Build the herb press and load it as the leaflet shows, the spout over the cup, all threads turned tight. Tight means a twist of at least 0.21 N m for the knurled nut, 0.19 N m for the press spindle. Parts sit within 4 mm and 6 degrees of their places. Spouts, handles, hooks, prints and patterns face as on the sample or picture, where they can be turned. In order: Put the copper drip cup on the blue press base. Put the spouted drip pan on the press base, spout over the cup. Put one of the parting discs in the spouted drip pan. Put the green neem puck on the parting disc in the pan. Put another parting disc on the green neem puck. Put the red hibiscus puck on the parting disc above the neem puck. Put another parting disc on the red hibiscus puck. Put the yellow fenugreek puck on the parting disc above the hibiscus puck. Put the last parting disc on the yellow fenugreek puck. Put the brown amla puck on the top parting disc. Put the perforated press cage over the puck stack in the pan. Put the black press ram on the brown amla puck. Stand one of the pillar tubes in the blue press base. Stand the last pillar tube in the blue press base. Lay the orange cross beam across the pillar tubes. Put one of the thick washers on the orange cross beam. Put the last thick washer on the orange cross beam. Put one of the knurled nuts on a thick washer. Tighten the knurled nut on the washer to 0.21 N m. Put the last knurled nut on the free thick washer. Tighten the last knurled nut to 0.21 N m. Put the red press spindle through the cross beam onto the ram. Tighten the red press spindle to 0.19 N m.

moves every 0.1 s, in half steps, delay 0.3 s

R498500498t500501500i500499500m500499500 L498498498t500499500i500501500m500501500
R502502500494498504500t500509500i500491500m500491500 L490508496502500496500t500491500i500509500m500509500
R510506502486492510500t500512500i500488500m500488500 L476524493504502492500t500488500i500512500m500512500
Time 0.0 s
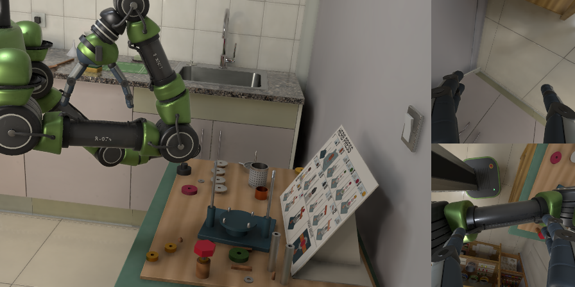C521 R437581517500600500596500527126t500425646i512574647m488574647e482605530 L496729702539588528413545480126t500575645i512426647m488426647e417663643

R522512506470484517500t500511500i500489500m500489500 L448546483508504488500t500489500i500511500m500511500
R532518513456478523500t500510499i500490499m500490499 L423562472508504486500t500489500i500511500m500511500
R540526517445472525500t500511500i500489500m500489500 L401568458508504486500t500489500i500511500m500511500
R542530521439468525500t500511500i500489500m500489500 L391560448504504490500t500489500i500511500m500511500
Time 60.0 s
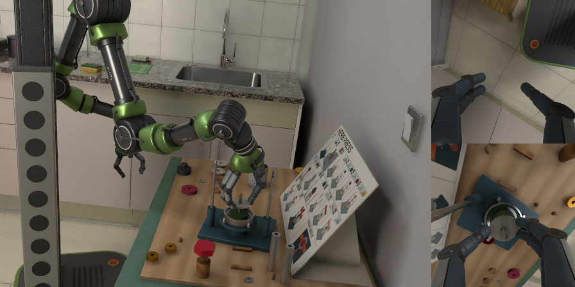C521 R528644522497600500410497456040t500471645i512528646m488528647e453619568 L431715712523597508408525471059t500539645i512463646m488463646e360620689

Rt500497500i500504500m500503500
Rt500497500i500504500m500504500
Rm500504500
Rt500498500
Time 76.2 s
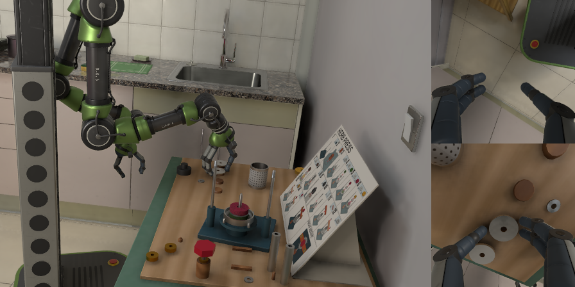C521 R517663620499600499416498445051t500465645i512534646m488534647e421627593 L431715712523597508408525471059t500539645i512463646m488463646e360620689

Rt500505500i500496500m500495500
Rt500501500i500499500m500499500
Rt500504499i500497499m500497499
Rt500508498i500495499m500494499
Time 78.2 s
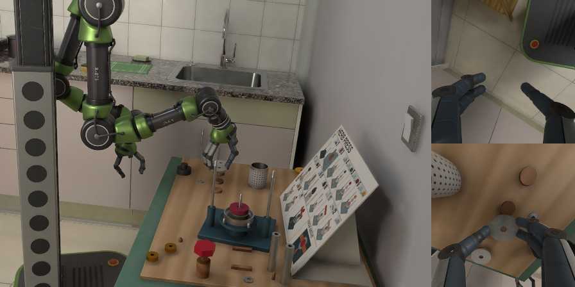C521 R518655604498600499413498451040t500471645i512529647m488528646e422627594 L431715712523597508408525471059t500539645i512463646m488463646e360620689

R531460379498504500500
R533458381
R532452383
R530450383
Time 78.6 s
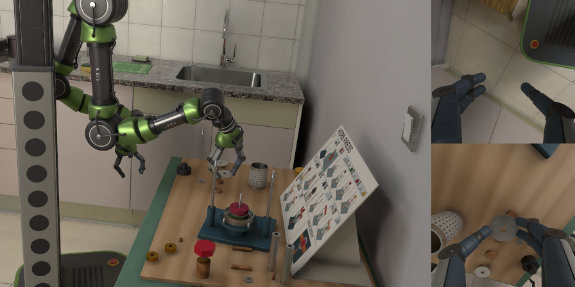C521 R522650582498600500410498456040t500471645i512528647m488528646e431627592 L431715712523597508408525471059t500539645i512463646m488463646e360620689

R528446385498498500500
R524444384500496500500
R520444384500496500500
R512444384
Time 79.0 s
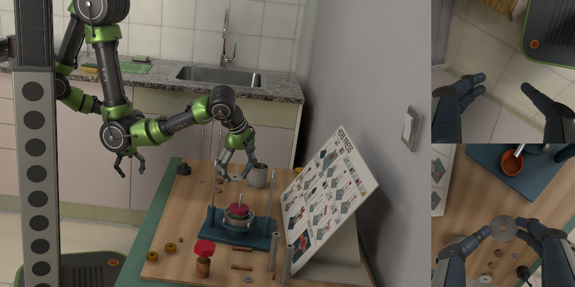C521 R528642562498600500410498457040t500471645i512528647m488528646e444624584 L431715712523597508408525471059t500539645i512463646m488463646e360620689

R500450384
R490456388498502500500
R478476404
R474496423498504500500
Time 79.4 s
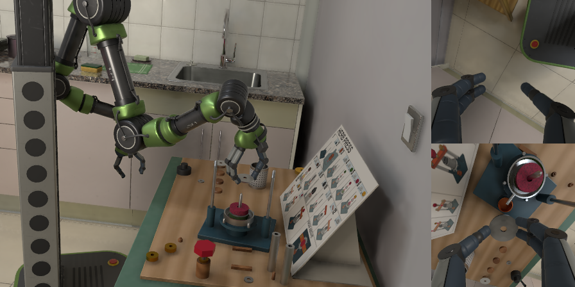C521 R532632541498600500411498455040t500471645i512528647m488528646e455619572 L431715712523597508408525471059t500539645i512463646m488463646e360620689

R475516451
R483522474
R490518492
hold
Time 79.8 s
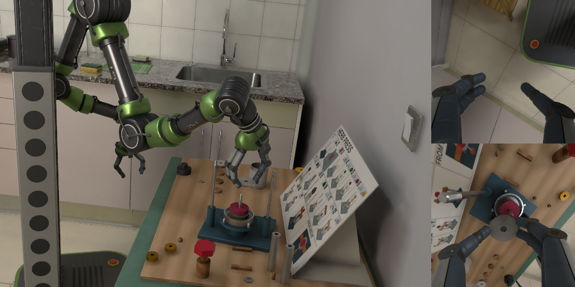C521 R529629525498600499410498456040t500471645i512528647m488528646e457616565 L431715712523597508408525471059t500539645i512463646m488463646e360620689

hold
R498498502
hold
hold
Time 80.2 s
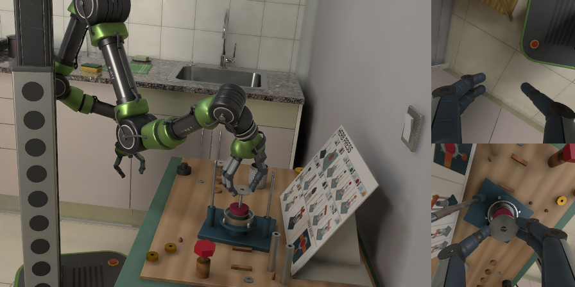C521 R528632522498600499410498457040t500471645i512528647m488528646e456617565 L431715712523597508408525471059t500539645i512463646m488463646e360620689

hold
hold
R496496504
hold
hold
R498498502
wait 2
R498502502498498498500
R498508502496498498500
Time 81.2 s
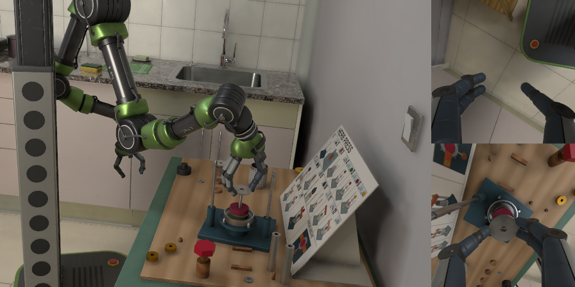C521 R528632522498600499410498457040t500471645i512528647m488528646e456617565 L431715712523597508408525471059t500539645i512463646m488463646e360620689

R498518504
R498526502496500500500
R498536502
R496544502
R496544502
